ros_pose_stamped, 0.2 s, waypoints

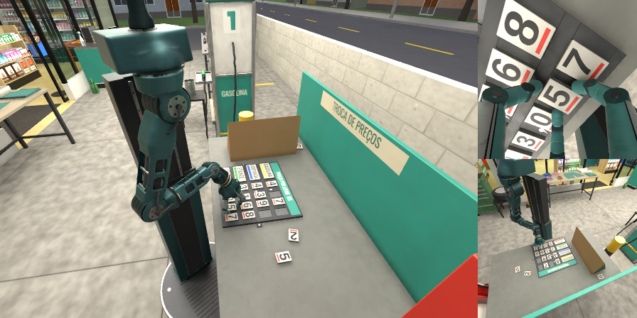R 101 181 20, 0 0 -100, -51 -86 0, 48, tips 0 -33 152, 28 16 152, -27 16 152. Base. Camera 674 -216 819, -63 50 -60, 63 77 -2
pose: {position: {x: 0.1008, y: 0.1806, z: 0.0204}, orientation: {x: -0.964, y: 0.267, z: 0.001, w: 0.002}}
gripper: {position: 0.0482}
thumb: {thumb_x: 0.0000, thumb_y: -0.0333, thumb_z: 0.1524}
index: {index_x: 0.0280, index_y: 0.0162, index_z: 0.1522}
middle: {middle_x: -0.0274, middle_y: 0.0158, middle_z: 0.1515}
base: {forward: 0.0000, left: 0.0000, turn_left: 0.000}

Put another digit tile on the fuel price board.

pose: {position: {x: 0.1009, y: 0.1806, z: 0.0299}, orientation: {x: -0.964, y: 0.267, z: 0.001, w: 0.002}}
gripper: {position: 0.0509}
thumb: {thumb_x: 0.0000, thumb_y: -0.0318, thumb_z: 0.1524}
index: {index_x: 0.0297, index_y: 0.0170, index_z: 0.1525}
middle: {middle_x: -0.0289, middle_y: 0.0168, middle_z: 0.1522}
base: {forward: -0.0001, left: 0.0000, turn_left: 0.000}
